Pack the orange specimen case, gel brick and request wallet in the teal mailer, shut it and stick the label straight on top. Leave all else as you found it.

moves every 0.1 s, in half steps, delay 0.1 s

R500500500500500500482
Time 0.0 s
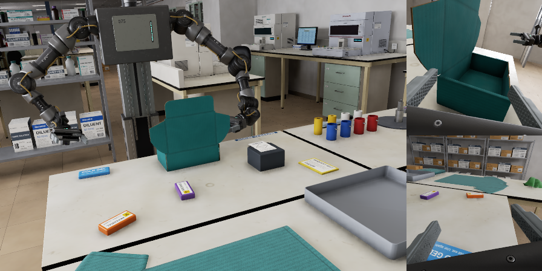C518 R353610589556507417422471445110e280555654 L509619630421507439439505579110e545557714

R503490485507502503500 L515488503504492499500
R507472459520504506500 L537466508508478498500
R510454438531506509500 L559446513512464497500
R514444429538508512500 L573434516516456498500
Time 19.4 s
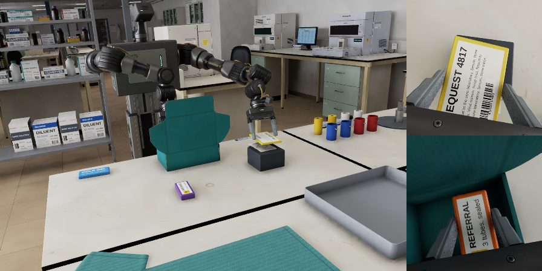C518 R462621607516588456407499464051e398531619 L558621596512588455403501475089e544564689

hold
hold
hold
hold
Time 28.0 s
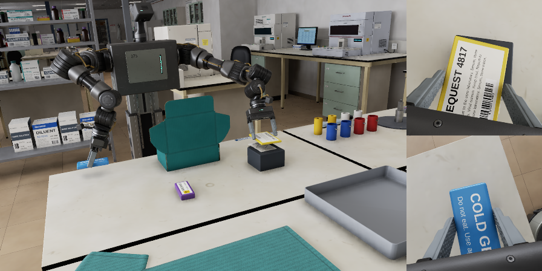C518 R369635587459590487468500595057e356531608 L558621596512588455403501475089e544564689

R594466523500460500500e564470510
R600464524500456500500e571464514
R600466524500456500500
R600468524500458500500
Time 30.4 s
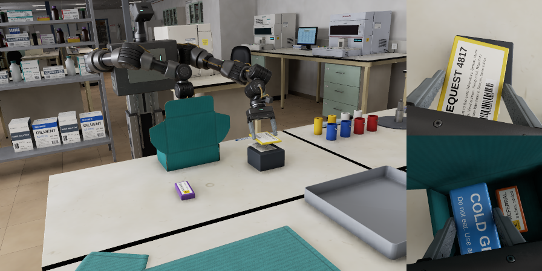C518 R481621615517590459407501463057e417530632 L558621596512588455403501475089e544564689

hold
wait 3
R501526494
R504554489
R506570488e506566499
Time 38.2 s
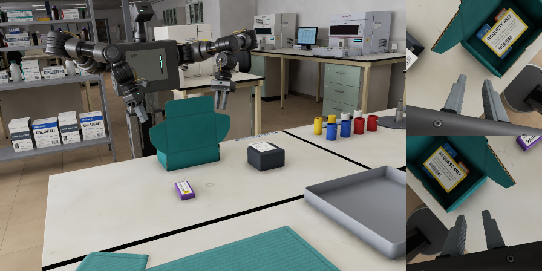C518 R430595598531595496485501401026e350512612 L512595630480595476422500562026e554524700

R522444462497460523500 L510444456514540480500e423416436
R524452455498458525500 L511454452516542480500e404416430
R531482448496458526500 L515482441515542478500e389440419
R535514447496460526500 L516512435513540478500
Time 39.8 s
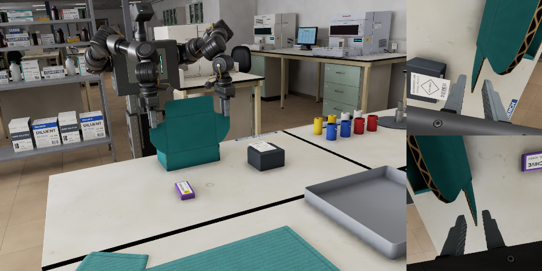C518 R441598579500600500536500407026e395513621 L516598609499600501463499593026e518513670

R500514500 L500514500
hold
hold
R499498502500498500496 L500498500500500498496
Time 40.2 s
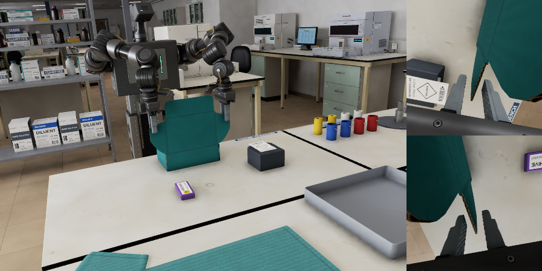C518 R441602579500600500536500407026e394516620 L517602609499600501463499593026e519515669

hold
R500500500500500500500 L498500500500500500496
R500500500500500500496 L500500500500500500496
hold
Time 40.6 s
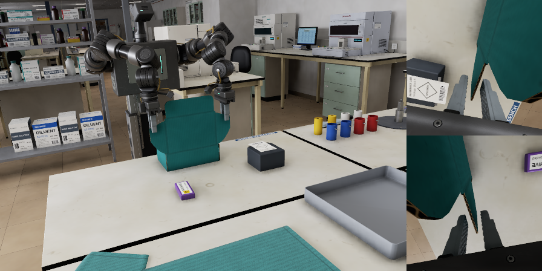C518 R441601579500600500537500407022e394516620 L516602609500600500463500593021e519515669

R500498500500500500496 L500500502500500500496
hold
R500500500500500500496 L498498500500500500496
hold
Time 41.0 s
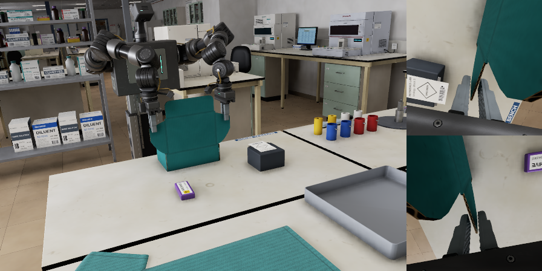C518 R441601579500600500537500407014e394516620 L517602609500600500463500593014e519515669

R500500500500500500497 L500500500500500500497
hold
R500500500500500500497 L500500500500500500497
hold
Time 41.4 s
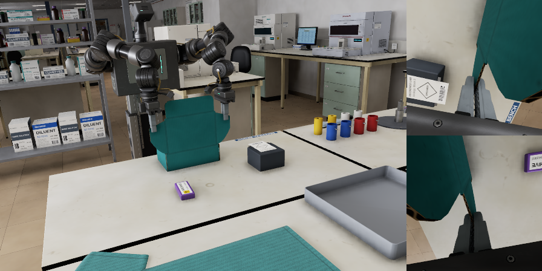C518 R441601579500600500537500407003e394516620 L516602609500600500463500593004e519515669

hold
R499500502500502500506 L499498502500498500500
R497500507500516500500 L497498507500484500500
R495500514500530500500 L494498512500470500506
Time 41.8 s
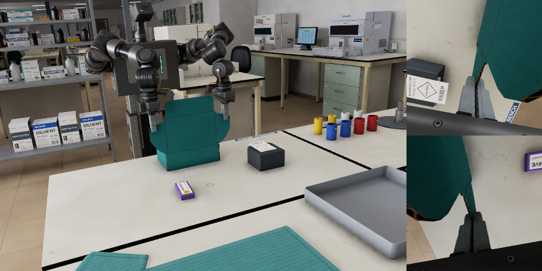C518 R441601580500600500535500406002e394516620 L516602609500600500462500592002e519515670

R496500517500538500500 L491498514500464500500
R496500517500538500500 L489498515500462502500
R498500517500538500500 L489500513500462502500
R500500518502540500500 L487500513500460502500
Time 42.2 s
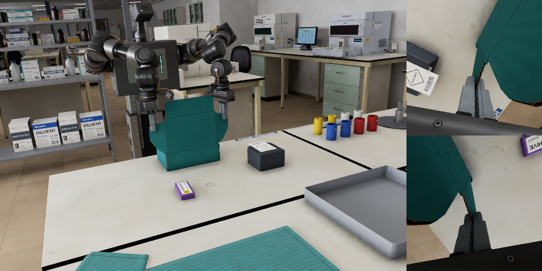C518 R440601583500600500509500400002e391516618 L515602612500600500438500579002e522516671

R500500518502538500500 L487498513498460500500
R502500518500538500500 L484498512498462500500e512496509
R503500520498538499500e489492496 L484500512498462500500e508490508
R503500520498538499500e487490497 L482500512496462501500e511494510
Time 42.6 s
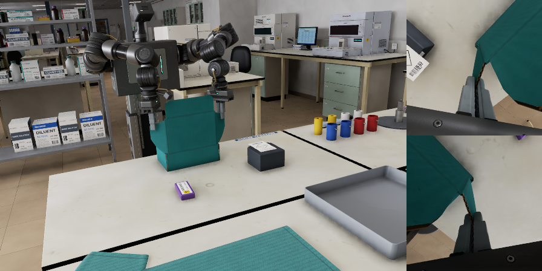C518 R441602587500600499480499402002e388517617 L512602615501600500418501558002e525516673

R503500520497538497500 L482500510496462501500
R505500519498538499500e491498498 L481500508496462501500
R508502519499540496500e496492501 L481502508496462501500e508494506
R508502519499538496500 L481502508496462501500e503490505
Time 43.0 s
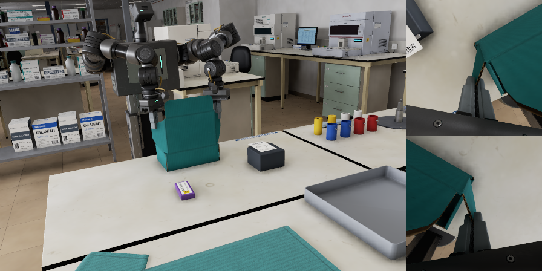C518 R441602591501600497453498412002e386516616 L509602617502600497405502532002e528516675

R509502521497538497500 L479502509494462501500e508498506
R508504519495536495500 L479502509492464500500
R507504521492536494500 L479504509490464500500
R507506523490536492500e489498496 L479506509488464501500
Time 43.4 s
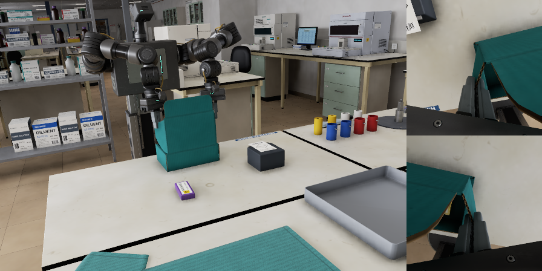C518 R443603595503600492430497429002e385516616 L505603619503600492400504504002e529515676

R507508523489534490500e492490500 L478508511485466499500
R507508523489534488500e494494499 L478508511484466500500
R507510523489534486500 L478510511482468502500
R507512521489532486500 L480512511482468500500
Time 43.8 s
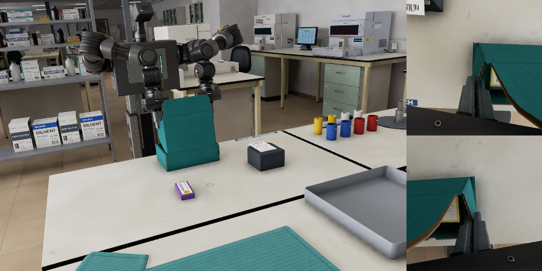C518 R445604599507598482413497450002e383515615 L500604621507598482403503477002e532517677

R505516523484528483500 L480516513477472499500
R502520524477522483500 L481522517470478497500
R496526526472514484500 L485528522468486493500
R494530526470506484500 L487532524467494489500
